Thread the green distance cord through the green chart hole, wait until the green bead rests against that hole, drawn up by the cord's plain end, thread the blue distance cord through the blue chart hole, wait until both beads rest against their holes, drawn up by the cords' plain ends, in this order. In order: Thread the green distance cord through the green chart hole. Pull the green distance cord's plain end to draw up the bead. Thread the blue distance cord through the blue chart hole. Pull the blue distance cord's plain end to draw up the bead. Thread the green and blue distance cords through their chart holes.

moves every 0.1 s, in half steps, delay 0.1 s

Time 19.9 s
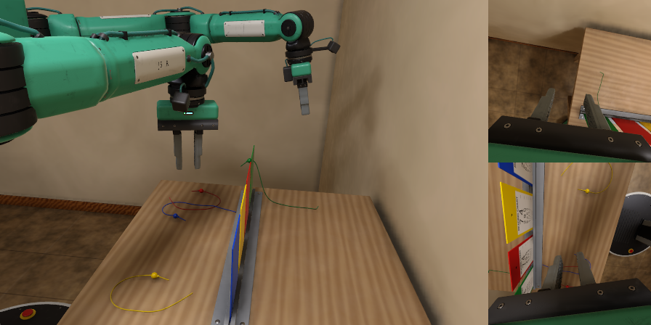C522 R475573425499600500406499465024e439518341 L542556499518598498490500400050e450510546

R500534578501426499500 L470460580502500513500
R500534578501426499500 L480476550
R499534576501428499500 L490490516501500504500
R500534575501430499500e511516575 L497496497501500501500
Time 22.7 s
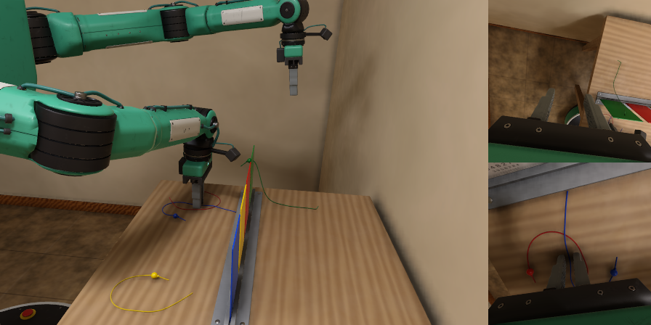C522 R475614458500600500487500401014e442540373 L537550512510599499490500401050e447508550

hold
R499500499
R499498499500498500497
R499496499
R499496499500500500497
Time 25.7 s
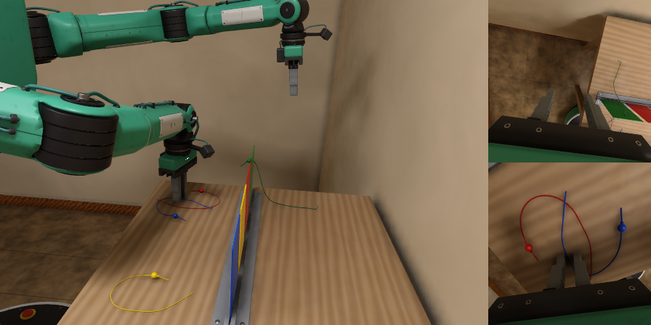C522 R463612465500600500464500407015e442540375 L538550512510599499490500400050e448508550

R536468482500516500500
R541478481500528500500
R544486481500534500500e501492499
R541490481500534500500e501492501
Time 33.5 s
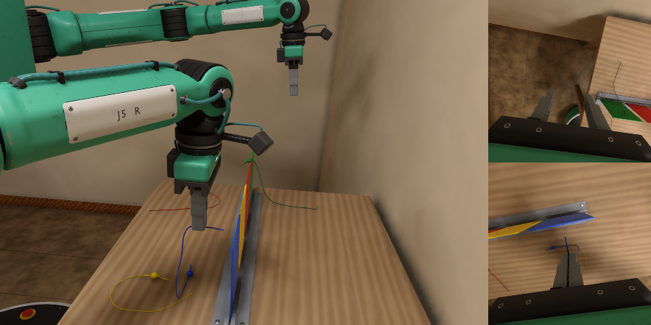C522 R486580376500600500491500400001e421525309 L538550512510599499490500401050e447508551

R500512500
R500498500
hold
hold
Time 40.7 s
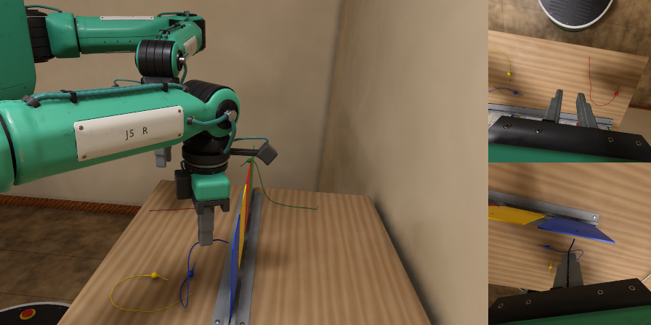C522 R488584376500600500529500404001e422526310 L461576435500600500512500599024e459514527

hold
R503496500
R507494501
R510494501
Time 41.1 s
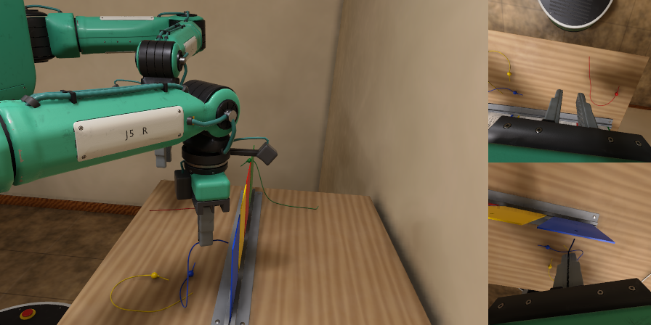C522 R489584376500600500529500404001e423526311 L461576435500600500512500599024e459514527

R507496501
R503496500
hold
hold
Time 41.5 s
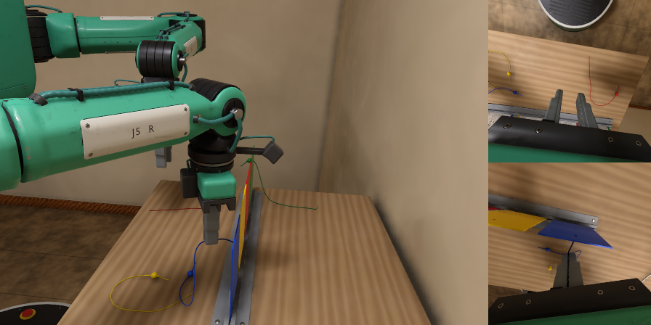C522 R491583376500600500529500404001e423526311 L461576435500600500512500599024e459514527

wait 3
R499498501
R497498503
hold
hold
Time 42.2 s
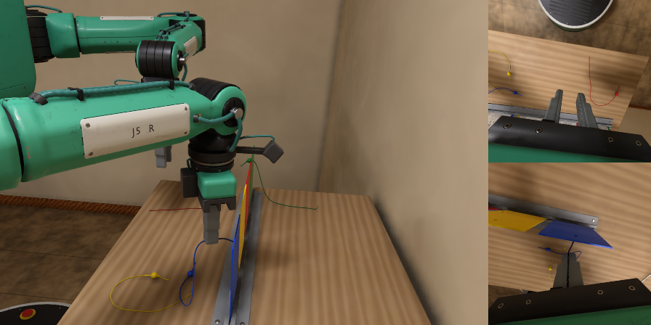C522 R491583376500600500529500404001e423526311 L461576435500600500512500599024e459514527

hold
R500498500
R501498499
R504498499
R507498498
R507500498
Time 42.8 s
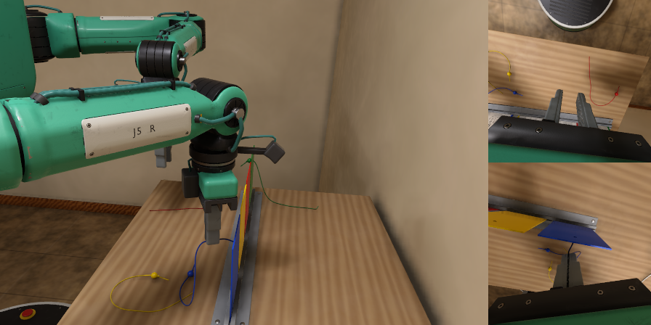C522 R492583376500600500529500404001e424526312 L461576435500600500512500599024e459514527

R506500497
R506500497
R507500498
hold
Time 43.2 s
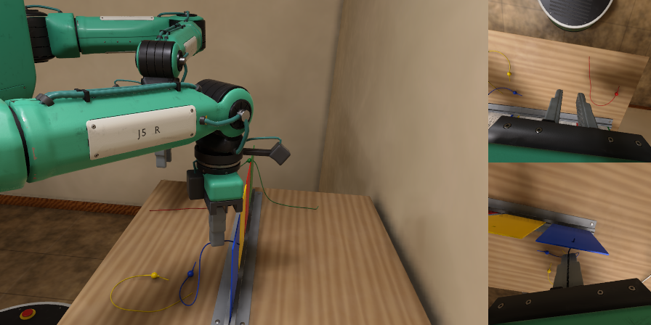C522 R494584375500600500529500404001e424526313 L461576435500600500512500599024e459514527

hold
hold
hold
R503496500500514500500
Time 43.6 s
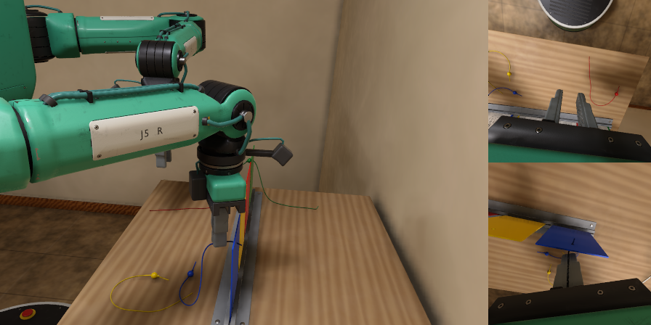C522 R494584375500600500529500404001e424526313 L461576435500600500512500599024e459514527

R508494500500528500500
R510496501500532500500 L499498501
R509496503499534499500
R507496501499534499500
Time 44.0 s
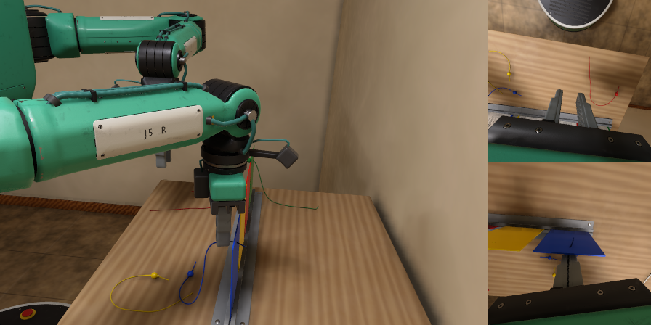C522 R496583375500600500510500401001e425526314 L461576435500600500512500599024e459514527

R506498500500532500500
R503498500500520500500
R500498500
hold
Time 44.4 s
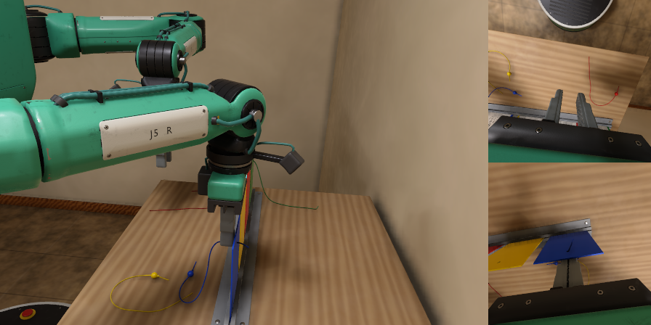C522 R497583375500600500491500400001e426527315 L461576435500600500512500599024e459514527

hold
hold
R497498500500500500506
hold
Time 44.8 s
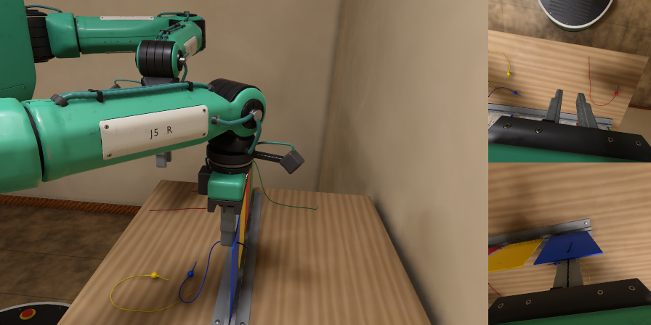C522 R497583375500600500491500400002e426527315 L461576435500600500512500599024e459514527

hold
hold
R499498501
hold
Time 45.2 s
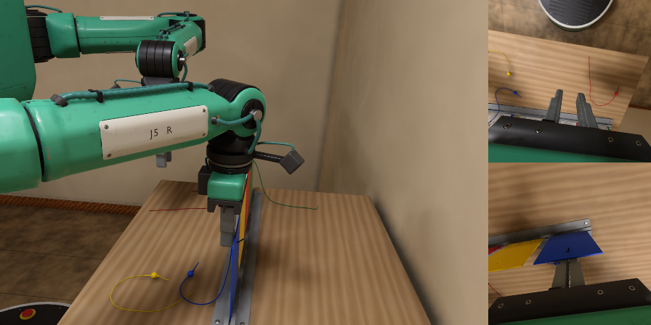C522 R497583375500600500491500400004e426527315 L461576435500600500512500599024e459514527

R499496501
R497492500
R497488500
R497488500
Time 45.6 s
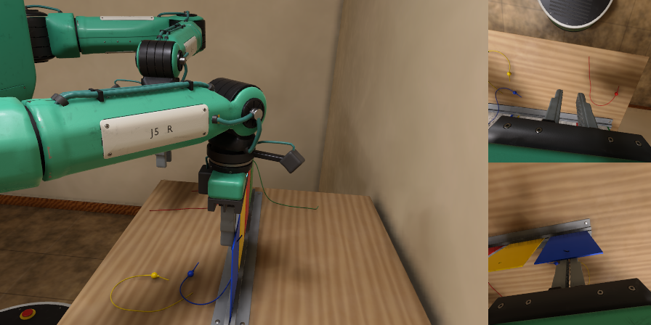C522 R497582375500600500491500400004e426526315 L461576435500600500512500599024e459514527

R499492501500500500510
hold
hold
R497498500
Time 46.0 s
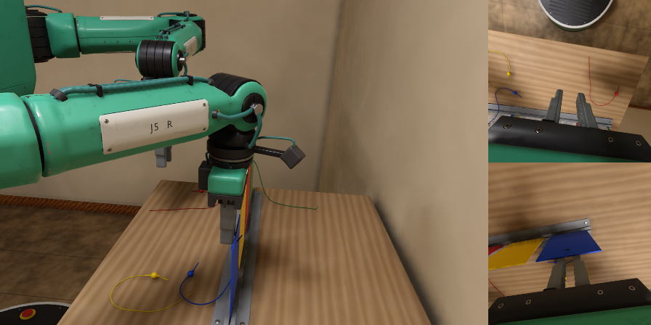C522 R498581375500600500491500400014e426526315 L461576435500600500512500599024e459514527

R494486500500500500526
R492466500e499484499
R500460500e503478503
R514470500
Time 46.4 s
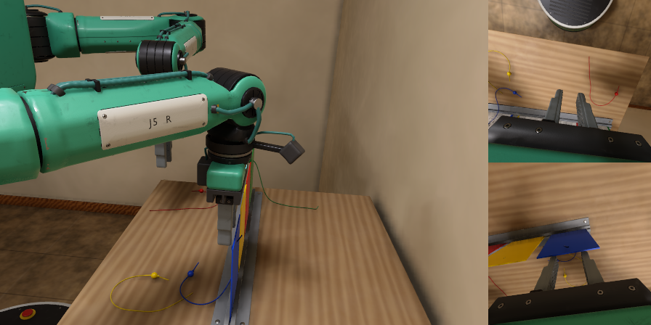C522 R497576375500600500491500400040e426523315 L461575435500600500512500599024e459513527

R527486498
R537494497
R530510498
R511526500
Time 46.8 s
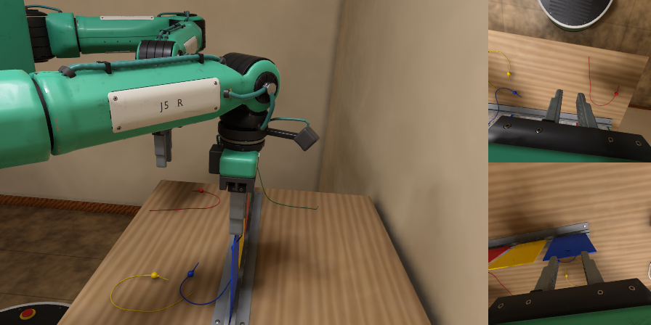C522 R503575375499600500491500400040e429522319 L461576435500600500512500599024e459514527

R497536500
R492540500
R494530500
hold
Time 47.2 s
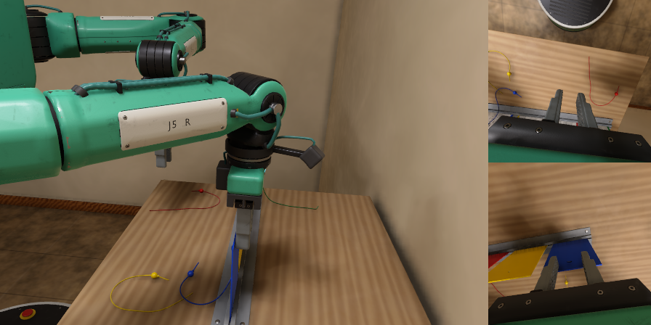C522 R504583375499600500491500400040e428527319 L461576435500600500512500599024e459514527

hold
hold
R497498500
R497498500501500499460
hold
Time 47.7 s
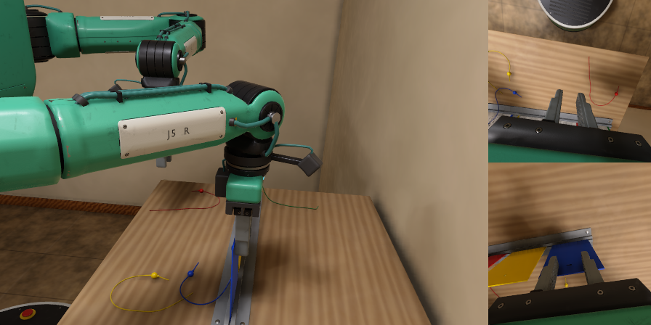C522 R504583375500600500491500400040e428527319 L461576435500600500512500599024e459514527

hold
hold
R501498501499500499500
R524496501498500484500
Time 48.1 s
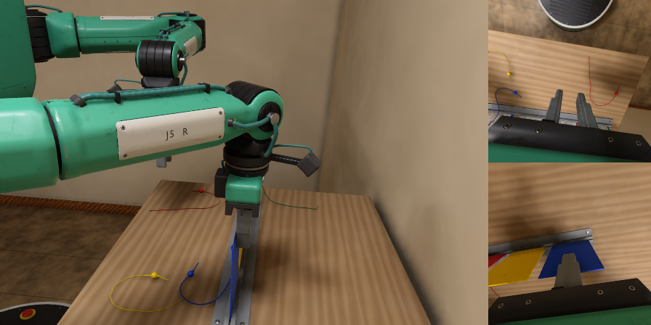C522 R504583375500600500491500400000e428527319 L461576435500600500512500599024e459514527

R548494502498500470500e504492504
R558494503495500465500e504496507
R560498507495500465500e503506508
R561512520498500470500e515512525
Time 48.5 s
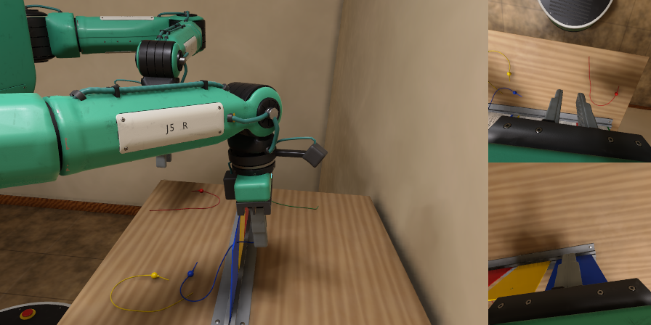C522 R514583375521598498491500400000e429526320 L461576435500600500512500599024e459514527

R564528531498500476500
R567540540497500477500
R569544544498500479500
R567546545500500480500
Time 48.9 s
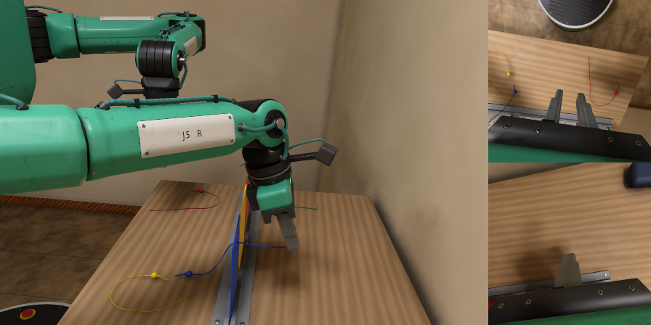C522 R529590382538593497491500400000e434531330 L461576435500600500512500599024e459514527

R567546545498500482500
R567546545497500480500
R566546547497500480500
R560542541498500484500
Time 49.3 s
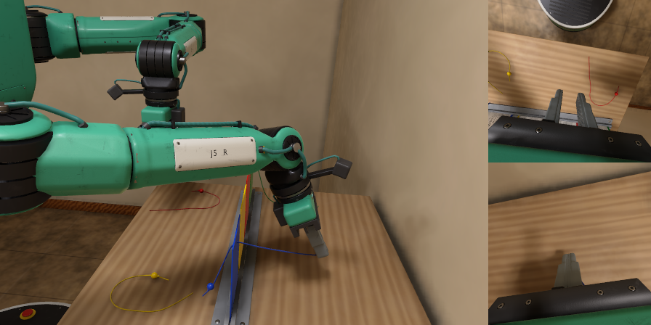C522 R544600392549587496491500400000e439538348 L461576435500600500512500599024e459514527

R553534534498500487500
R544524526500500492500
R531516519
R514506508
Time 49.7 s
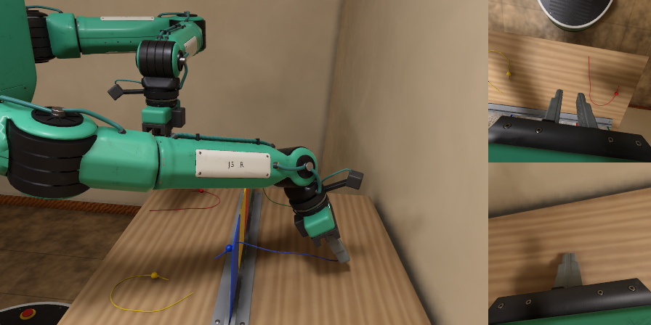C522 R556607399555583495492500400000e441542368 L461576435500600500512500599024e459514527

hold
hold
hold
hold
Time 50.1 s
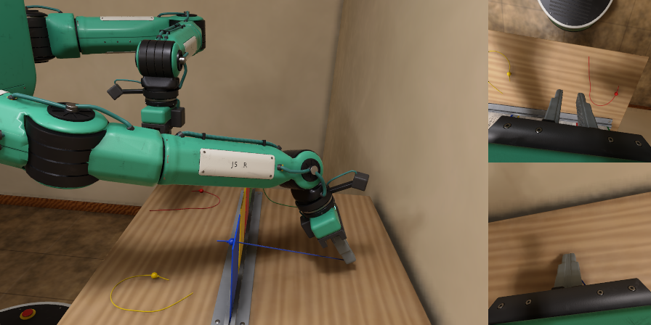C522 R557608400556583495491500400000e441542370 L461576435500600500512500599024e459514527

hold
hold
hold
hold
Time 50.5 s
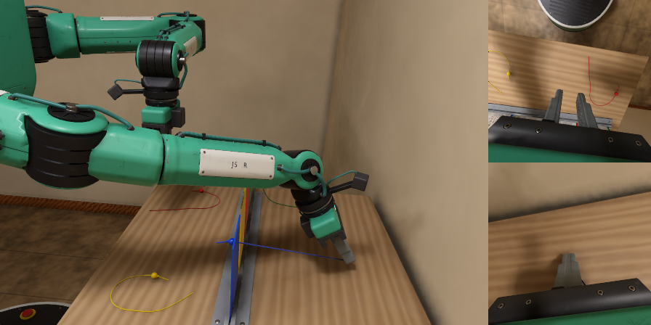C522 R557608400556583495491500400000e441542370 L461576435500600500512500599024e459514527

hold
hold
R487498496
R477500492
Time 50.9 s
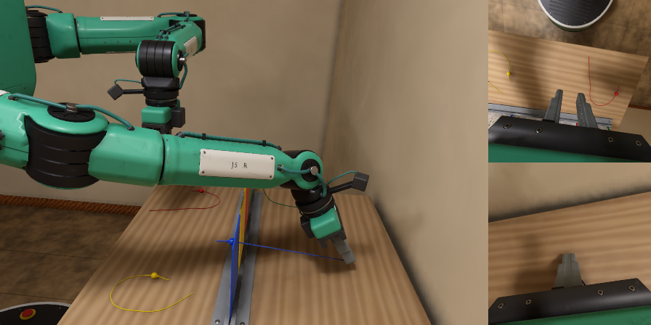C522 R557608400556583495491500400000e441542368 L461576435500600500512500599024e459514527

R471506484
R466512484
R466516484e492504459
R469516486
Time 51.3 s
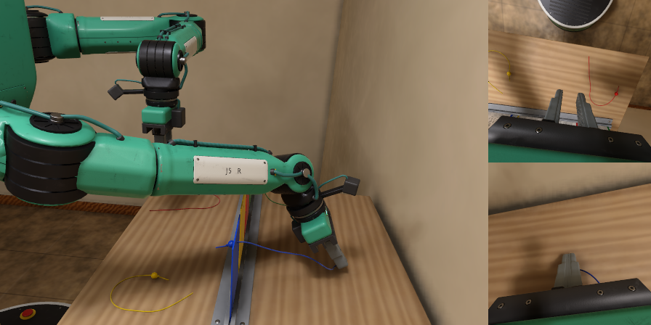C522 R551610397556583495491500400000e439543356 L461576435500600500512500599024e459514527

R479508490
R490502496500500500514
hold
hold
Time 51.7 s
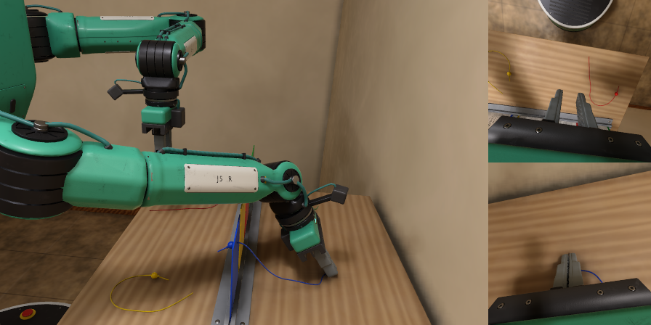C522 R548612395556583495491500400014e439543352 L461576435500600500512500599024e459514527

hold
R497492500500500500516
R497466500
R496438499500500500520
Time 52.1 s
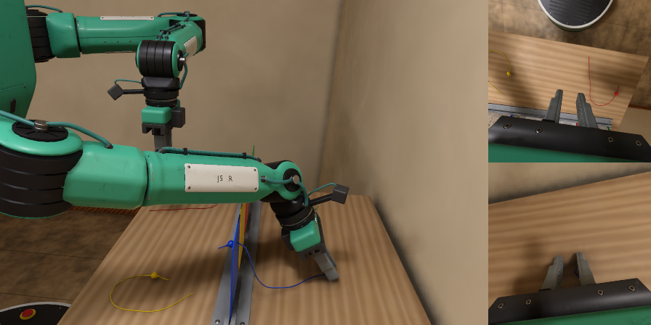C522 R548611396556583495491500400030e439542352 L461576435500600500512500599024e459514527

R490420496
R484414493
R479410490
R477406489
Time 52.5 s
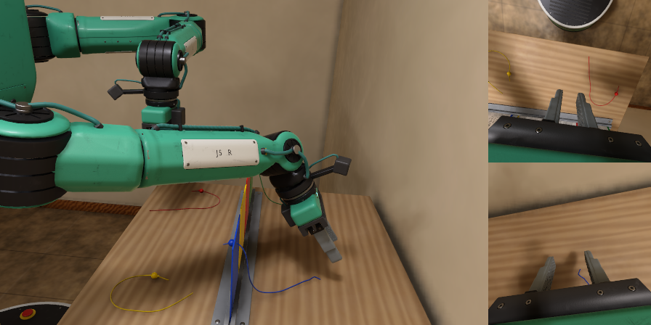C522 R546594395556583495491500400050e439533344 L461576435500600500512500599024e459514527

R477404489e497448469
R476412491
R484446493
R494482497
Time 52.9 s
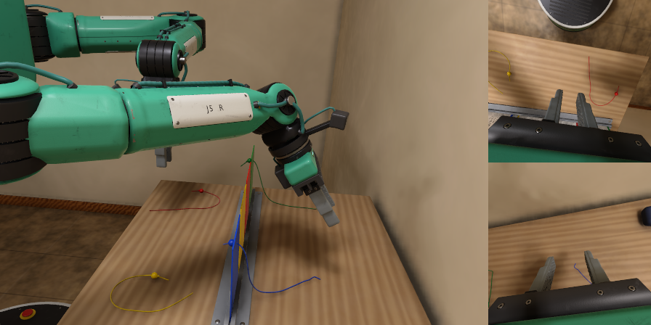C522 R541575392556583495491500400050e437524337 L461576435500600500512500599024e459514527

hold
hold
hold
hold
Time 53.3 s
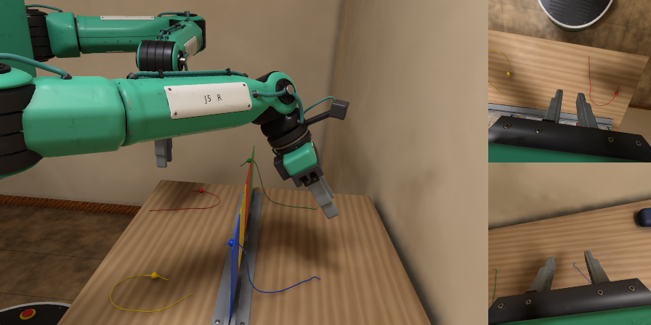C522 R542574392556583495491500400050e437524337 L461576435500600500512500599024e459514527

hold
hold
hold
hold
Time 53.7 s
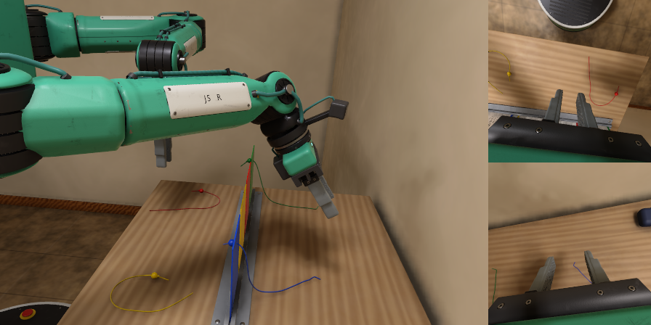C522 R541574392556583495491500400050e437524337 L461576435500600500512500599024e459514527

hold
hold
hold
L488536519500488500496
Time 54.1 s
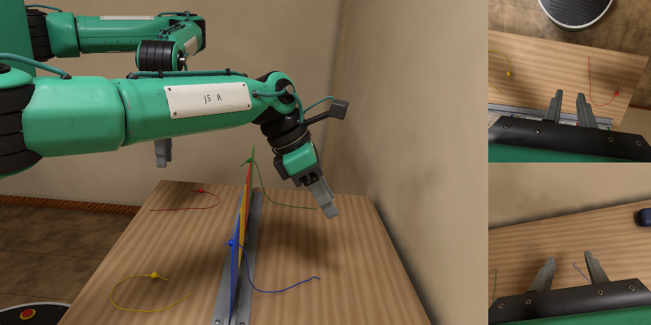C522 R541574392556583495491500400050e437524337 L461576435500600500512500599024e459514527

L479574539500478500500
L475590549500476500500
L475586546500476500500e484544537
L475586543500478500500e482544536
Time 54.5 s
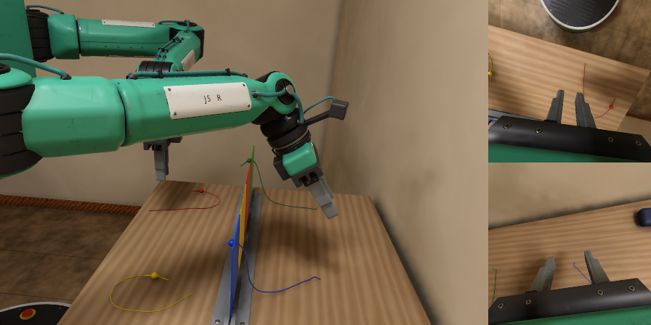C522 R541574392556583495491500400050e437524337 L457591443500600500497500600020e456523535

L479582539500480500500e482544530
L486570526500486500500e488536519
L492558511
L496542501
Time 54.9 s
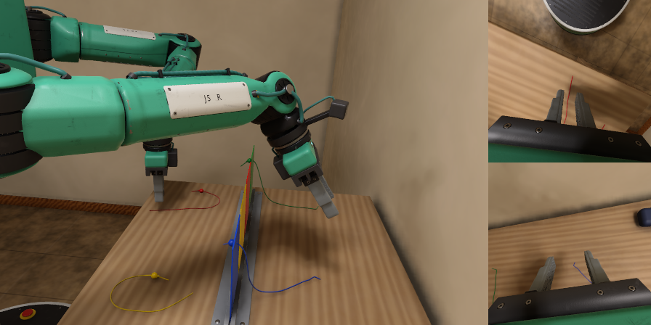C522 R541574393556583495491500400050e437524337 L453608450499600500484500599020e453531540

R496498499 L497528500
L499512499
hold
hold
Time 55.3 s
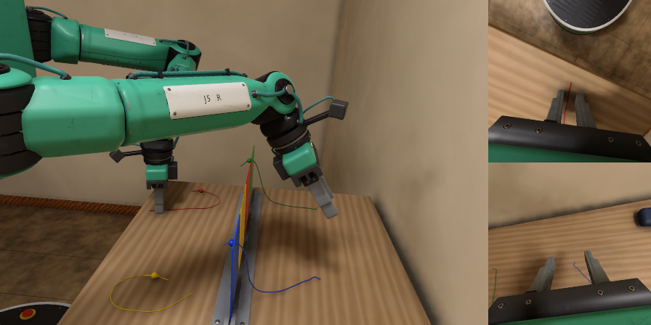C522 R541574392556583495491500400050e437524337 L453614450500600500484500599020e453534539

hold
hold
hold
hold
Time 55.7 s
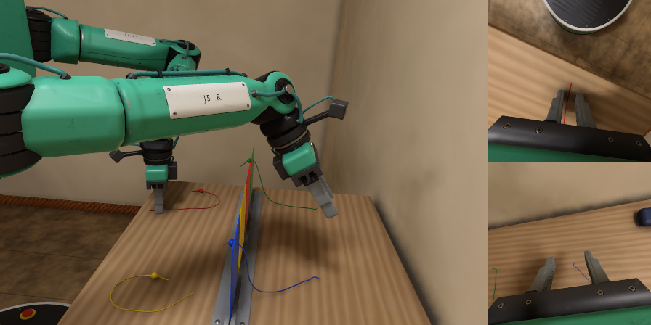C522 R541574392556583495491500400050e437524337 L453614450500600500484500599020e453534539

hold
hold
L499500499500498500497
L499500499500498500496
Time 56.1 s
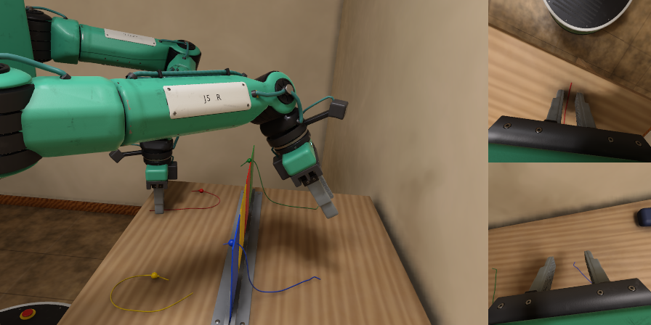C522 R541574392556583495491500400050e437524337 L453614450500600500484500599020e453534539

hold
L497500500500500500497
hold
L497500500500500500497
